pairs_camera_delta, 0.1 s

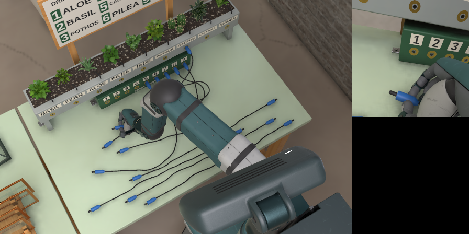R -209 42 1828, -46 49 74, -21 -87 45, 1, tips 19 35 106, 19 58 106, 7 43 71. Base. Camera 1684, -1 -42 -91

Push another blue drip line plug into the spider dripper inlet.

position x=+11 y=-28 z=-41 rotation rx=-3.5 ry=+1.9 rz=+3.6 grip=-1 thumb thumb_x=+0 thumb_y=+10 thumb_z=-6 index index_x=+1 index_y=-9 index_z=-4 middle middle_x=+0 middle_y=+0 middle_z=-2 | base forward=+0 left=+0 turn_left=+0.0
